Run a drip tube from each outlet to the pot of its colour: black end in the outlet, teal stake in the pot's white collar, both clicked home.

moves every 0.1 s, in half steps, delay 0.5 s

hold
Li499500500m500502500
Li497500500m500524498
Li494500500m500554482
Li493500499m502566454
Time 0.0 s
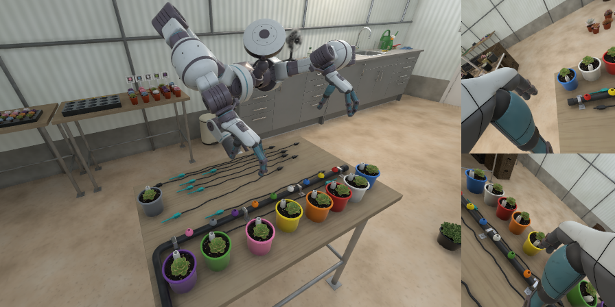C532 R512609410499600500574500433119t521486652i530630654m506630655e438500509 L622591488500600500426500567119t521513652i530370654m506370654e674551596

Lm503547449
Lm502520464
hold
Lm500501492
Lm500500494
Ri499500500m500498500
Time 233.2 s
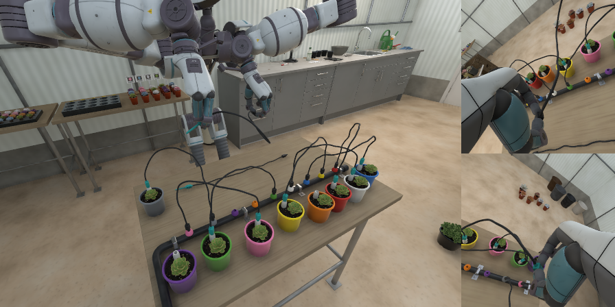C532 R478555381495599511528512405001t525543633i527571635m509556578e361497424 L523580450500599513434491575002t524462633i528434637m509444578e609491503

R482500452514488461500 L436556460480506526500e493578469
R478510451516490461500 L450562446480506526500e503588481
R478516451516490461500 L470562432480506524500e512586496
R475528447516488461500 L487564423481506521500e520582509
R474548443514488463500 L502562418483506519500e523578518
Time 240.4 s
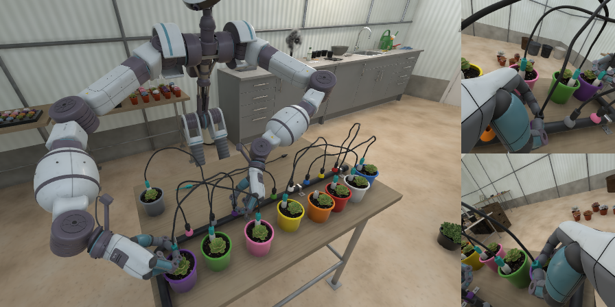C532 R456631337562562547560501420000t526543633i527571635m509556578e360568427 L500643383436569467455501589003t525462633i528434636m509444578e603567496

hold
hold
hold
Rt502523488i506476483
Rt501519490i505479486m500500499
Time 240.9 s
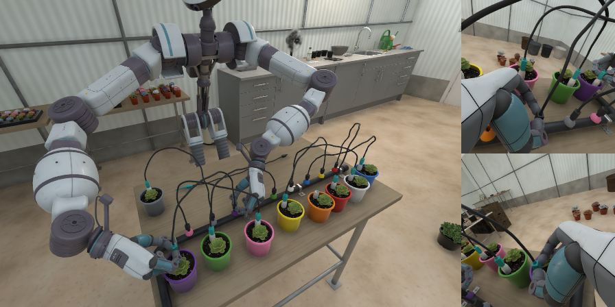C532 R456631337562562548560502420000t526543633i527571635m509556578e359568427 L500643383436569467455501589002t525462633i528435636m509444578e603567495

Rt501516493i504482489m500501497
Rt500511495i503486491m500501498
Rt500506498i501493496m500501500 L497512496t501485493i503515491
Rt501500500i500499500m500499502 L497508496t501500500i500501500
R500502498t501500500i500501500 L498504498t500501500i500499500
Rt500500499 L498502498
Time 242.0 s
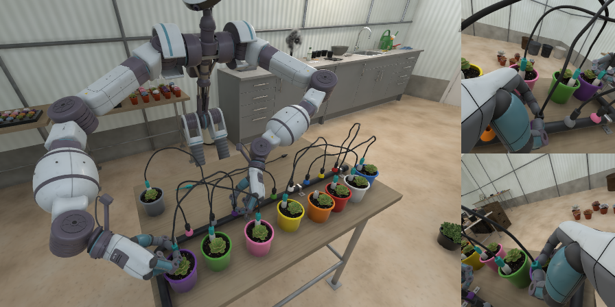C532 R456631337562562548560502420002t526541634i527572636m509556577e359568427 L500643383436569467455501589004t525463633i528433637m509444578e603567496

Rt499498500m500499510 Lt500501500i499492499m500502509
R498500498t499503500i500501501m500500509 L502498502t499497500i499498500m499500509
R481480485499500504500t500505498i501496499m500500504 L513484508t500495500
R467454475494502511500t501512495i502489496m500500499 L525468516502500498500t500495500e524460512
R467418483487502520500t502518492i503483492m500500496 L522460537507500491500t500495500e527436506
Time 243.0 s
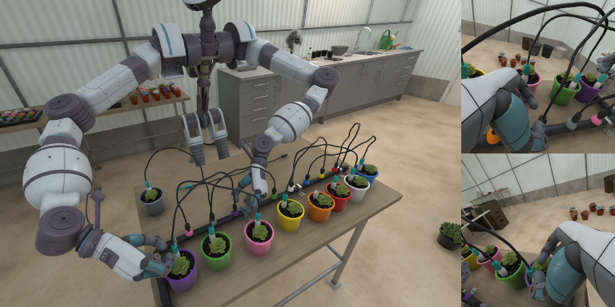C532 R452625333559566546559503419001t525542630i528573632m509554590e358564427 L503638384437570467455501589013t524466633i526419636m508446593e606564497

R520398556478502536500 L474506588519500470500m499500500e475462462
R530406568477502534500 L490504585519498470500t500499500e476460466
R541422584479502534500 L506502582519500470500e481456471
R549438595479502534500 L518502580519500470500e486458478
R558456602481502532500 L531502576519500470500e489458484
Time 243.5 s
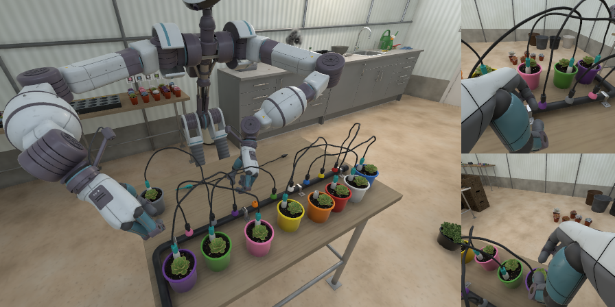C532 R450597339537588530555505417009t524537633i526580635m509554593e345542431 L499635405453585475454500589011t524465633i526421635m509446593e607549493

R564468605483502529500 L541500572517498469500e492458487
R565484607486502527500 L548504571519498470500e494460491
R565492609488500524500 L554500568519500470500e497462494
R559506610488500524500 L562500565519500470500e502464500
R553520613486502525500 L565500562517500471500e503468504
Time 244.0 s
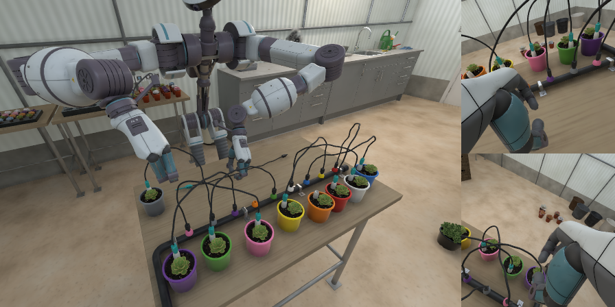C532 R458577358510599511551504414010t524537633i526580635m509554593e341532433 L500636426476596488453499588010t524464633i526421636m508446593e603540487

R541538611486502527500 L567500560517498471500e503468504
R528554607486502527500 L569502559518498473500e503470506
R508576596488502526500 L568504557518498473500e505474505
R492590585490502524500 L570502557516498473500e505476507
R475600571491500520500 L568502557516498473500e505480505
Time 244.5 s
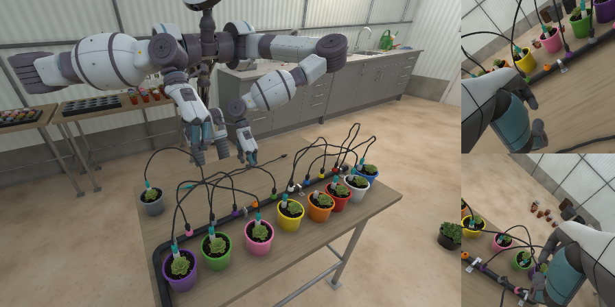C532 R473574384489599497549503413010t524537633i526580635m509554593e351529426 L515636444500600501451499587010t524464633i526421636m508446593e603531486

R463604559491500518500 L568504555516500473500e505484505
R455606548492502515500 L568506557518500473500e503488506
R452604541492502513500 L570506557518498473500e503490506
R449606535494500513500 L572510557516498473500e505494505
R447608533494500513500 L570516557516498475500e505502503
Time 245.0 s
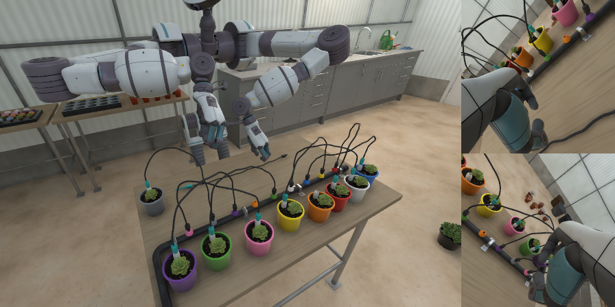C532 R476590408469594486546502411010t524537633i526580635m509554593e366532416 L534636458522596514450499587010t524464633i526421636m508446593e605524488

R448604529494502513500 L568518555514498475500e505506503
R448604529492502512500 L566524556514498477500e502512502
R450604529492500512500 L562532552513500480500e502520502
R452600530492500512500 L554538546511500482500
R467584522492502513500 L538538530509500482500
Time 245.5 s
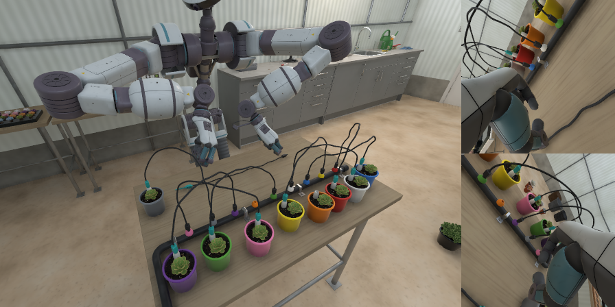C532 R464616418458589480545501411010t524537633i526580635m509554593e368545416 L552637473542587526449499586010t524464633i526421636m508446593e607521491

R480568514494502511500 L519538517508498487500e490550489
R493540505495500507500 L505526505505500491500e495538493
R496514501
L500500500
hold
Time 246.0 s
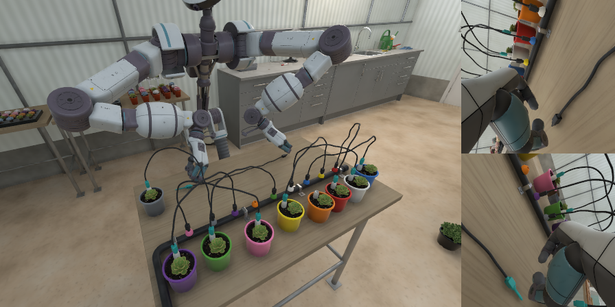C532 R451641426449582475544500410010t524537633i526580635m509554593e367558419 L569644486556575534448500585010t524464633i526421636m508446593e608524492

hold
hold
R497506505500496502500 L500506500
R492512512500492502500 L500512500502498500500
R488516514500488500500 L500516500
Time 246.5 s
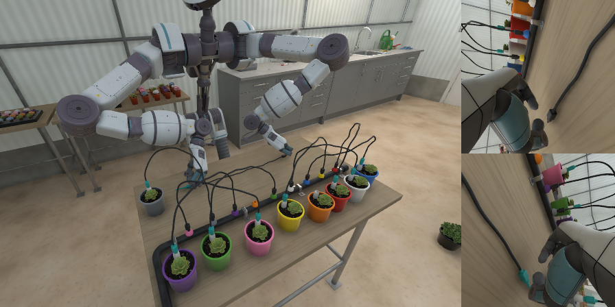C532 R449648427445579473544499410010t524537633i526580635m509554593e370564420 L570648487560571537448500585010t524464633i526421636m508446593e607531491

R488516512500488500500 L500514498
R491520508 L498520500
R496526503 L498526500
R500528500 L500528500
R500524500 L502524498
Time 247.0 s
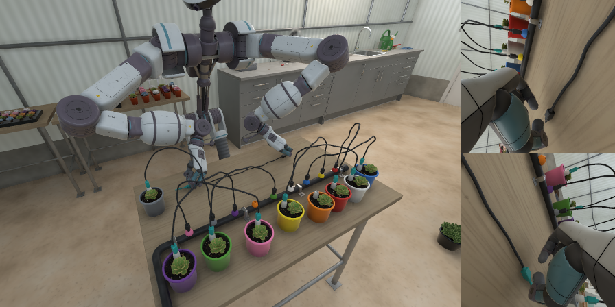C532 R448649428445579471547500412010t524537633i526580635m509554593e370564420 L570649487560570538447500585010t524464633i526421636m508446593e607532491

R500514500 L500514500
R500506500
Li500499500
Ri500500501 L500506500
hold
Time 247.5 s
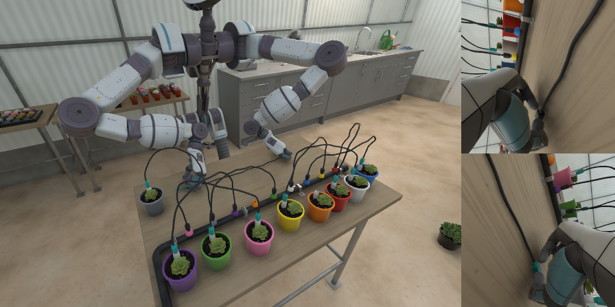C532 R447655429447578469551500414010t524537633i526580635m509554593e368566422 L570655487560570538447500585010t524464633i526421636m508446593e606537490

R500504500t500504501i500497501 L500504500500500502500t500497500i500503501
R500502500502500500500i501496501e499494496 L500502500t500495500i501504501
R500500500502500498500t500504500i501495500 L500500500500500502500
R498502500504500497500t500503500i501495500 L500502500500500502500i501505500
R498502500i501495500 L500502502498500502500t500498500i501506500
Rt500502500i500495501 L498502502t500498500
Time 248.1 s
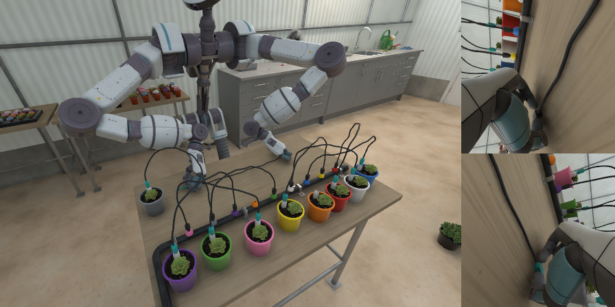C532 R447656429447579468551499414010t524537633i526580635m509554593e368567422 L570656487560570537447500585010t524463633i526420635m508446593e606538490

Rt500503499i500498500 Lt500497500i501506500
Rt500502498i500498499m500500499 L500502502502500502500t500497500i500503500
Rt501506496i501494496m500500496 L500504502t500500499i500503499
Rt502508495i502491495 L500504502t501496497i501506496m500500497
Rt501508496i501492496m500500496 Lt501492495i502509495m501501496
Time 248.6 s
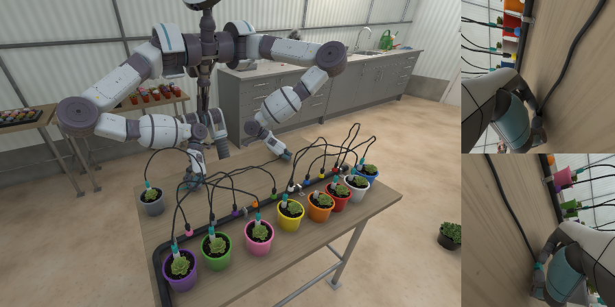C532 R447656429449580469551500414002t524542634i527575635m509554593e367566422 L570655487559572537447501585003t524458633i527424636m508446593e607537491

Rt501506498i501495499m500500496 Lm501500496
Rt501505498i501496499m500500496 Lt501492497i502510496m500500496
R500498500m500500496 Lt501489495i502512494m500500496
R500488500503500495500t501509496i501492497m500500496 L500496500t503481491i504520489m500500496
R500474498507500491500t502511495i502490496m500500496 L500488502498500502500t504476487i505524485m500500496
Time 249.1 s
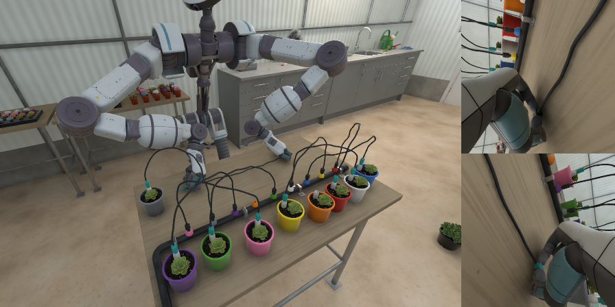C532 R447656429448580470551500414000t524543632i527573634m509554590e367566422 L570655487559572537447500585000t524457633i527427635m508446592e607537491

R506468497511502482500i502490495m500500497 L500480502495500505500t504477487i505523485m500500496
R510470496516504473500t503513495i502489495m500501497e447458521 L500480502493498507500t503480489i504521487m500500496
R520470497517506469500 L500482500491498508500t503484492i504518490m500500496e523488529
R527472493519506468500t503515493i502486493 L499486496491496510500t502488494i502514492m500500496e531496539
R534472494519508466500m500501499 L500488490489496510500t502488495i502513493m500499498e532502545
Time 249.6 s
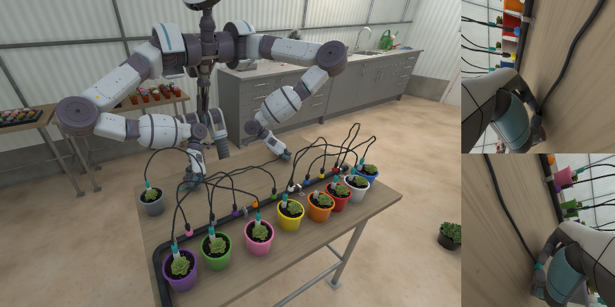C532 R447655429449581470551500414000t524543633i527572634m509554583e366565422 L570655487558572537447500585000t524456632i527427635m509446585e607537491

R535472492519510466500t503514493i501487493 L502488486490496512500m500498499e533502549
R535472494517512467500t503516492i501485492 L499486482489498510500e530502546
R535476494517510467500t504519490i502483490 L497488480489498510500e527504542
R535474494514510465500 L498488476489498510500e523504539
R535474492514510465500t504515492i502486492m500500499 L498488474490498512500e523506543
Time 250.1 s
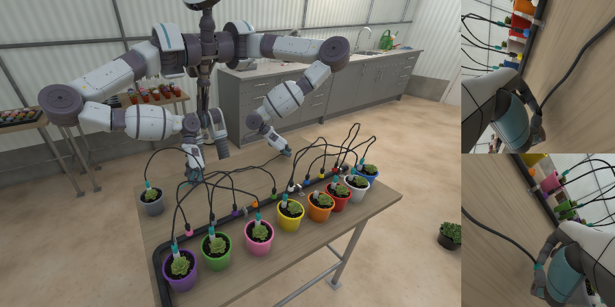C532 R451648429467593482548500412000t524544633i528572635m509555579e354556427 L570651487554578533446502584000t524456633i527427636m509446579e612534498

R535476494515508467500t504516491i502485491 L498488474490496512500e524516549
R535474494514506465500t504516492 L498488474488496510500e525522551
R536476496514504465500 L498488474488498510500e519514541
R536476496514504465500t505519490i504483490 L498488474489498510500t503486493i503515491m500500501
R537478494514502465500t505522488i504480488m500500501 L497486472490498512500e511500529
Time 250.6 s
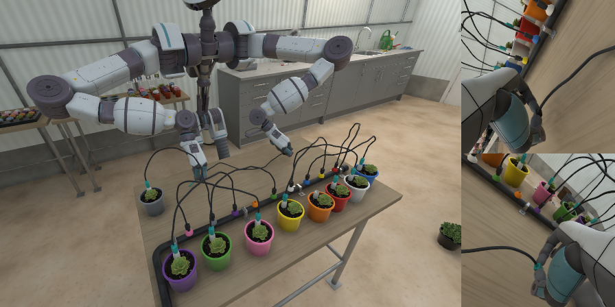C532 R462641428494600497540500408000t523544633i528572635m509556579e346550431 L569648482545585527443504582000t524456633i527427636m509444578e620534508

R539478491514500465500t506524486i505478486 L500490474490498512500t503489495i503513493e514506536
R541476491514496465500t506527484i505476484 L500490476488498512500e515512540
R543474493514494465500 L502490477488496510500e515514538
R543474491514492465500 L501490480488496510500
R544474486514492465500 L501490480489498510500
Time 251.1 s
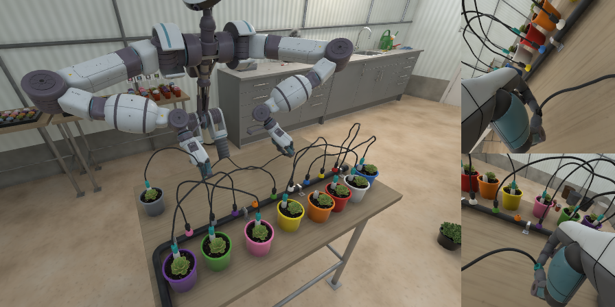C532 R472635427523597509535500407000t523543633i527572635m509556578e340547436 L568645475536591521441506580000t524456633i527427636m509444578e625537518

R546472484516488465500 L501492482490498512500
R550470483517482467500 L505492483490498512500
R554470481517476471500 L506494487489496510500
R556470480516474475500 L506494487489496510500
R549470480509476482500 L504496489489498510500
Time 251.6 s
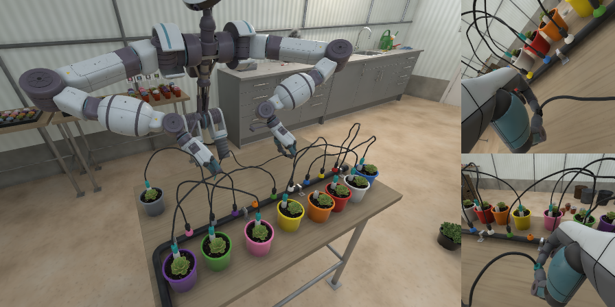C532 R484628425550584522539501408000t523544633i528572635m509556579e337547439 L568642468527595513438507578000t525456633i528428636m509444579e628539527

R542474483503482493500 L505496491491498508500
R534478486500486500500 L503498495495498505500
R535478488500486500500t507523486i504478485 L503496495495498505500
R538476485500484500500t506520489i503481488m500500499 L503496495493500507500
R544472482500484500500t505516491i502485491m500501497 L505498493491498510500e506494523
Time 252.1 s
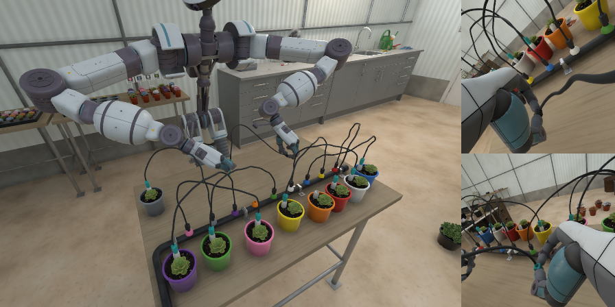C532 R497619422564564542554501416000t523544633i528572635m509556579e342545434 L568640464518598505435508576000t525456633i528428636m509444579e631539533

R549468480498484502500m500500499 L507498495491498510500
R555464479498484502500t506519490i504483490e607398460 L509496494491498510500
R559458476500482502500t505522488i504480488e614396467 L509496494489498510500
R561458476500482502500t506525486i505478486m500500501e613408475 L509496494489496510500
R563460475500484500500t505525485e605426482 L508498497490496512500
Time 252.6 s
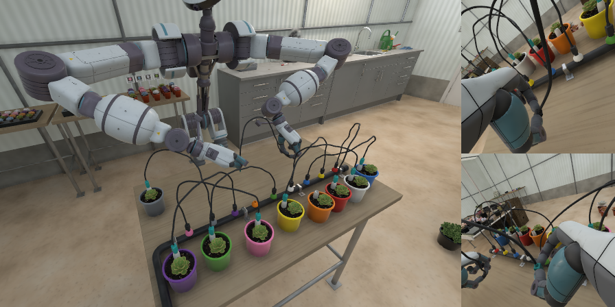C532 R507613419560561552566500425000t523544633i528572635m509556578e357529421 L568639462512599500434508574000t525456633i528428636m509444579e632539539

R562458473500484500500t505521488i504481488m500500499e585450488 L509494494490496512500
R562456471498484500500t504517491i503485491m500501498e576464491 L509492494488498510500t502487494i501514491
R558464474500486502500t503513493i502488493m500500499e570476492 L506498497489498510500t502489495i501513492
R562450473500486498500t504516492i503486492m500500501e564478495 L509488492488498510500
R560460474500486500500e556496493 L508496499490496512500
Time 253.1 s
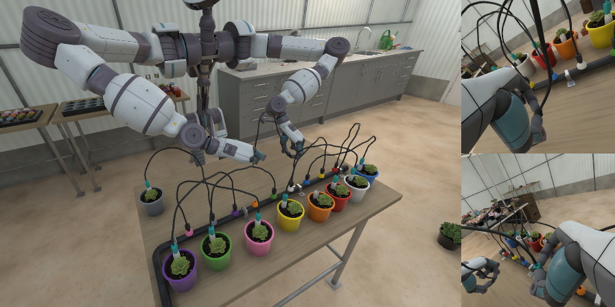C532 R520604413551561560576501435000t524543634i527572635m509556577e383504411 L570639460504600492431508572000t525456633i528428636m509444579e634538546

R560464472500486500500t503513494i502489494e555508491 L508500501490496512500t503487494i503514492
R562456469500488498500e552506493 L508492497488498510500t503488495i503512493
R562460471500488498500e550510494 L508494497489498510500t502488495
R562464473500486500500t503514493i502488493m500499501e562512494 L508496499490496512500
R564464471500486500500t503513494i502489494e572508496 L508494499490496512500i501513492
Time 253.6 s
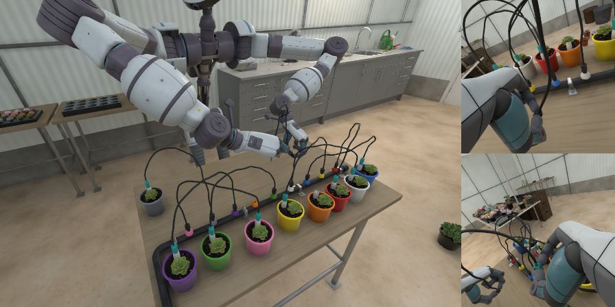C532 R535593406542561567584500446001t525543634i527572635m509557577e403494409 L572637458495598483429508570000t524456633i527428636m509444579e635538554

R566462469500486498500 L510492498489498510500
R568470470500484498500 L510494498489498510500
R568476472500482500500e587528500 L508494499488498512500
R570484472500482500500e589544499 L506494499490496512500
R567498475500482500500 L508494501489496510500t503487494i503514492
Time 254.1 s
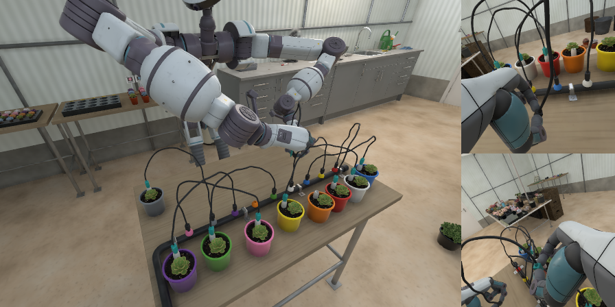C532 R550584399533561571590501457001t525543634i527572635m509556578e418496407 L573636457486596474426507567000t525456633i529428636m509444579e636539563

R559516478500480498500t504516492i503487493 L508490499489496510500t502488495i502513493
R544540486500482498500t503513493i502489494 L508492501488498512500
R528562497500484500500t503516492i502486492 L508494499490498512500
R511572504500488500500t503514493i502488493e535578500 L508494499489498510500t502487494i503514491
R499576508500490500500t502513494i502489494e518574499 L506492499489496510500t502488495i503513492
